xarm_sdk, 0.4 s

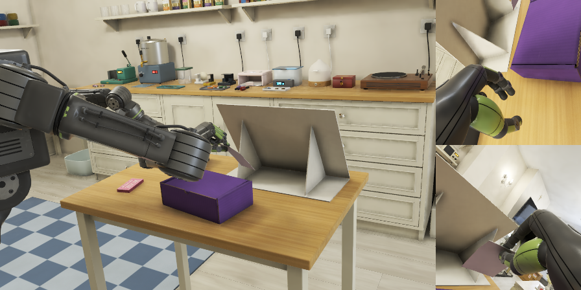R 574 -119 988, 80 -20 -57, 55 -14 82, 0, tips 15 39 124, 17 51 125, 6 45 66, -10 41 58, -22 41 53. L 502 143 922, 3 4 -100, -79 61 0, 35, tips 15 -23 125, 23 -72 125, 6 -73 125, -10 -40 66, -21 -39 59. Base. Camera -115 -1010 1335, 57 77 -29, 78 -62 -8
right.set_servo_cartesian([574.4, -119.2, 987.8, 124.6, -0.1, 76.2])
right.set_gripper_position(0)
right.move_thumb(15.3, 39.4, 123.6)
right.move_index(16.7, 51.1, 125.1)
right.move_middle(6.3, 44.6, 65.5)
right.move_ring(-9.6, 41.5, 58.1)
right.move_little(-21.8, 41.1, 52.5)
left.set_servo_cartesian([502.2, 143.2, 922.3, 179.8, 3.1, -127.5])
left.set_gripper_position(308)
left.move_thumb(15.2, -22.6, 124.6)
left.move_index(23.5, -72.0, 125.4)
left.move_middle(6.1, -72.8, 124.8)
left.move_ring(-9.5, -39.8, 65.8)
left.move_little(-20.8, -39.2, 59.3)
base.move(0.0, 0.0, 0.0)

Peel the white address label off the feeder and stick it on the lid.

right.set_servo_cartesian([549.1, -100.8, 980.4, 124.8, 0.1, 91.1])
right.move_thumb(15.2, 44.2, 121.8)
right.move_index(17.2, 46.2, 123.3)
right.move_middle(6.3, 44.7, 65.5)
right.move_ring(-9.7, 41.2, 58.3)
right.move_little(-21.4, 40.7, 52.7)
left.set_servo_cartesian([522.5, 92.8, 919.4, 173.0, 2.4, -144.2])
left.set_gripper_position(285)
left.move_thumb(14.7, -26.2, 123.9)
left.move_index(24.0, -70.6, 125.3)
left.move_middle(6.1, -72.3, 125.4)
left.move_little(-20.7, -39.2, 59.7)
